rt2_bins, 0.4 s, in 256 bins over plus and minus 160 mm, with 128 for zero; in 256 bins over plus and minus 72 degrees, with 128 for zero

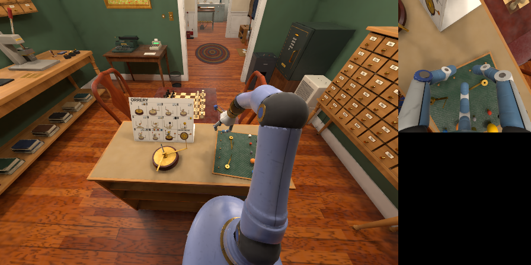R 599 59 158, 21 29 -93, 50 -85 -15, 37, tips 0 -27 146, 22 13 146, -23 13 146. Base. Camera 19 155 740, 68 4 -74, 6 -100 0

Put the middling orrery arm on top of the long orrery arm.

0 154 68 110 106 145 131 189 128 128 128 128 128 128 128 128 128 128 128 128
